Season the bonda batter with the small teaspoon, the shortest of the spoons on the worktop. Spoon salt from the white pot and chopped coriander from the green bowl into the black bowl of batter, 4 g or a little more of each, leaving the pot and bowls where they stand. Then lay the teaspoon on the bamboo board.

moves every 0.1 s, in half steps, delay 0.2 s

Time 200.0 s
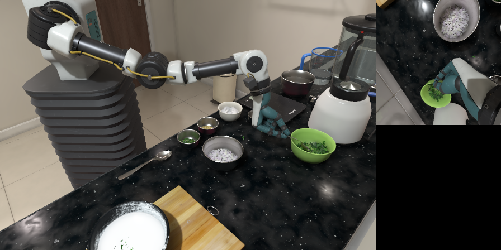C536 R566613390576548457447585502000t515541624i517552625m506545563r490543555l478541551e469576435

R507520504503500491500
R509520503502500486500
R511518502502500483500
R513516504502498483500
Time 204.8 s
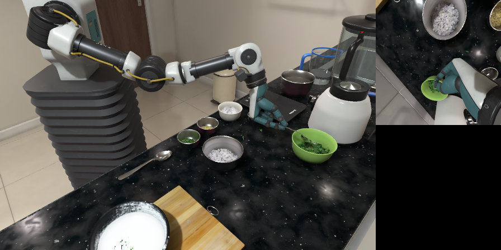C536 R565607395576542451456590508000t515541624i517552625m506545563r490543555l478541551e467581438

hold
R505502494499502510500
R511510485498506517500
R509514487498504514500
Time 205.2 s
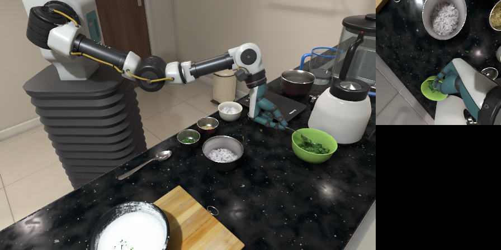C536 R565608394574545450452588508000t515541624i517552625m506545563r490543555l478541551e468579438

R503520494497500509500
R500520500496498504500
R499520501494496503500
R503520503497498497500
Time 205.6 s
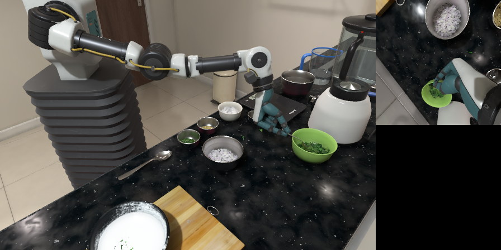C536 R567613392571548448447585506000t515541624i517552625m506545563r490543555l478541551e472570437

R507520504501500490500
R511520502505502486500
R511520502506504481500
R511514502505504480500
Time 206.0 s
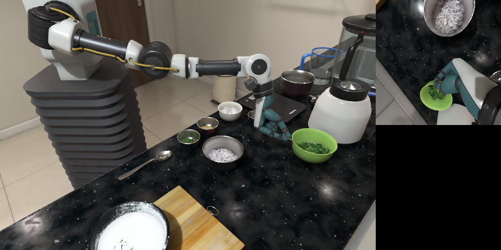C536 R569618392573544449452587506000t515541624i517552625m506545563r490543555l478541551e472570437

R511514502502502480500
R506514503500500476500
R494516503500500470500
R485518502504500466500
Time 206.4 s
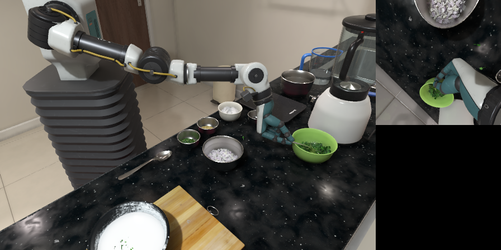C536 R572621392578535448465593509000t515541624i517552625m506545563r490543555l478541551e469576437

R480514501507502463500
R482512502513504466500
R483510503520506470500
R492504503522506471500
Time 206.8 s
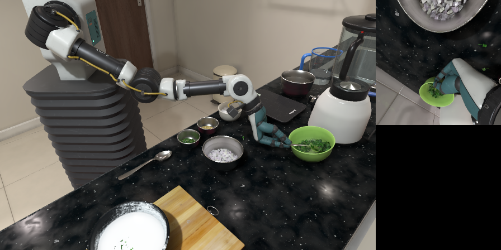C536 R569624392584517448491598517000t516541624i517552625m506545563r490543555l478541551e458594436

R494500503516504471500
R500492503506504470500
R503484503496502469500
R501480501485500472500
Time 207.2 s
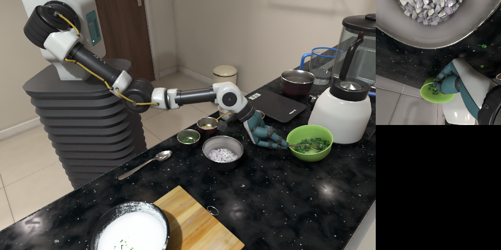C536 R568624392584507447509596526000t515541624i517552625m506545563r490543555l478541551e452601435

R497478500475498477500
R492458503474492478500
R486438503479486478500
R487444502488488483500
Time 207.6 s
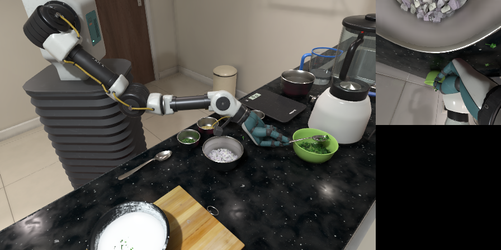C536 R568619392585485449525596514000t515541624i517552625m506545563r490543555l478541551e447606436

R492470500
hold
hold
hold
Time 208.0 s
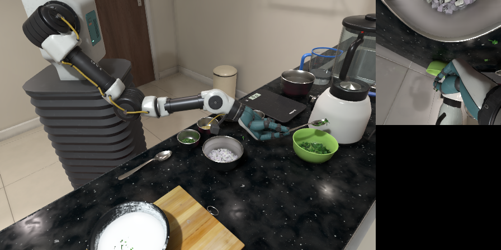C536 R567612393586477455531595510000t515541624i517552625m506545563r490543555l478541551e444608435

hold
hold
hold
hold
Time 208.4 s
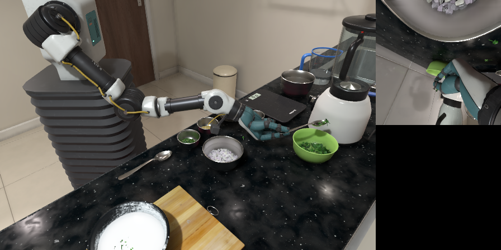C536 R567612393586477454531595510000t515541624i517552625m506545563r490543555l478541551e444608435

hold
hold
hold
R474488495500510500500
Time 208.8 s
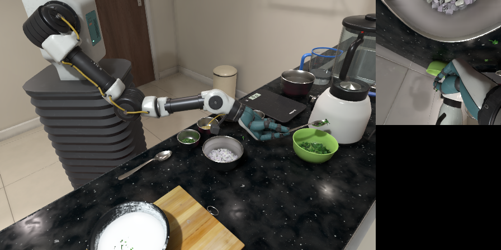C536 R567612393586477454531595510000t515541624i517552625m506545563r490543555l478541551e444608435

R449480488500520500500
R421474482503530500500
R407468477501538499500
R394466473500544500500
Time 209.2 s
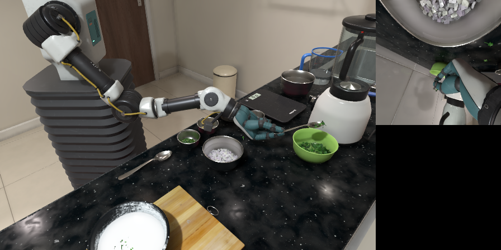C536 R558609390580478445532595507000t515541624i517552625m506545563r490543555l478541551e440612437

R388466467500548500500
R385472462501552499500
R382478456501554499500
R384486452500556500500
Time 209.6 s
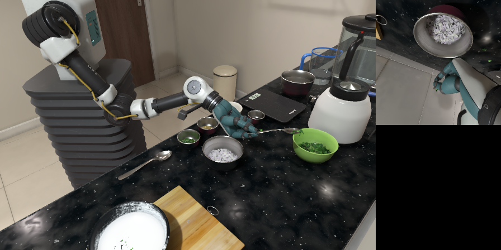C536 R536604382559478422532595498000t515541624i517552625m506545563r490543555l478541551e431617439

R385492451500556500500
R386496449500558500500
R388498448500558500500
R390500442499558499500
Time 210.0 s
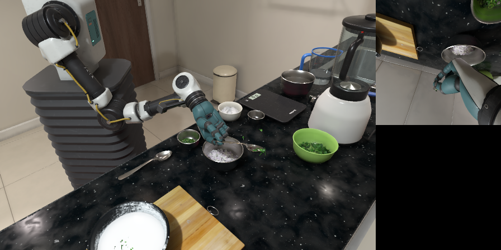C536 R511603371526479406529595487000t515541624i517552625m506545563r490543555l478541551e426619435

R393506436499556499500
R395512430500556500500
R400518426500556500500
R402520423501556496500
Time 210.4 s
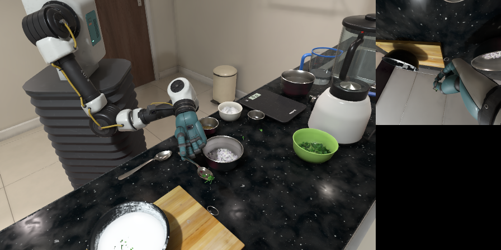C536 R489604358489479403523595477000t515541624i517552625m506545563r490543555l478541551e422619423

R409518427501554487500
R434512444503542465500
R465508467503526440500
R491502486501512425500
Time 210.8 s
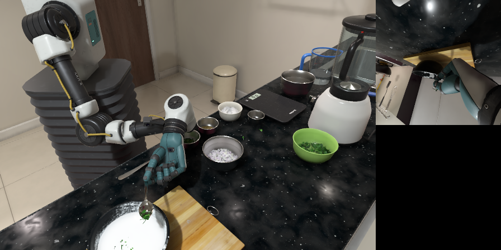C536 R470609344454483413523593470000t515541624i517552625m506545563r490543555l478541551e418615408

R504498496500504418500
R510494501498500417500
R509494503497498418500
R506492503497498418500
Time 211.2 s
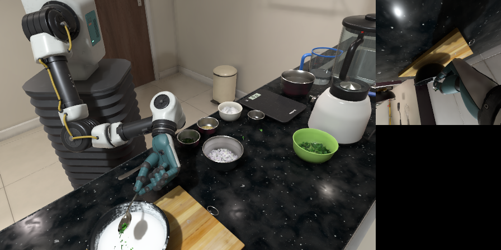C536 R470610342448512415567568469000t515541624i517552625m506545563r490543555l478541551e409614400

R504490501498500419500
R501488501500500418500t506522490
R500488503498500419500
R500490503498500419500
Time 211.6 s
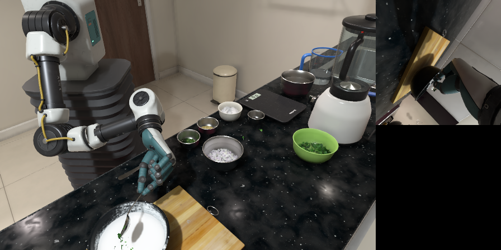C536 R471610342463537415593521469000t516541624i517552625m506545563r490543555l478541551e393609389

R500492503499500428500
R502494504500500453500
hold
hold
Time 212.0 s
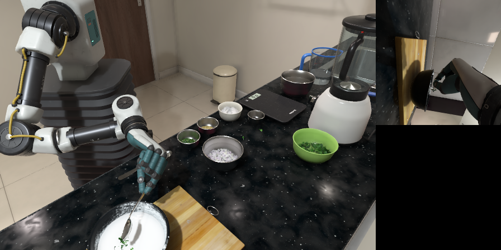C536 R472610342484549414592477469000t516541624i517552625m506545563r490543555l478541551e379599380

hold
hold
hold
hold
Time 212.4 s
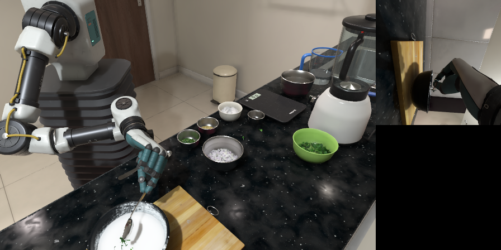C536 R472609342484549415592475469000t516541624i517552625m506545563r490543555l478541551e379599380

R501498501
hold
R501498501
hold
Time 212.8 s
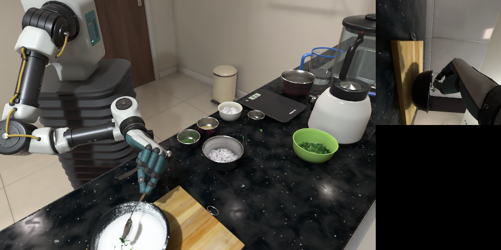C536 R472610342484549415592475469000t516541624i517552625m506545563r490543555l478541551e379599381

hold
R496488502499500472500
R492482500499498442500
R489478503500496426500
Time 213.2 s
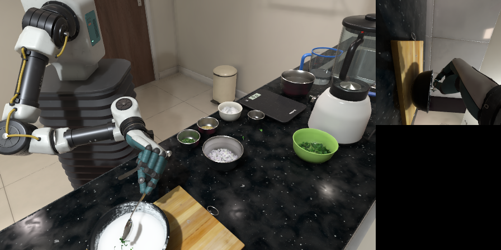C536 R472609342487550414590470468000t516541624i517552625m506545563r490543555l478541551e378597379

R487478502503498421500
R489476500507502416500t504522490
R492478500507502430500
R497486503504502460500
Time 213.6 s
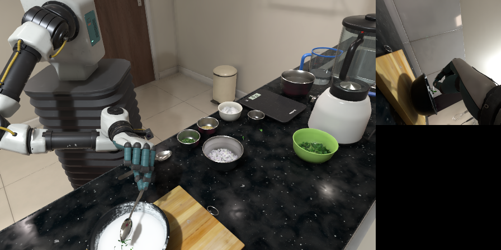C536 R471605341516551416562428468000t517541624i517552626m506545563r490543555l478541551e371583371

R503496503499500501500
R509508503493500546500
R513514504492498574500
R514514505496500581500
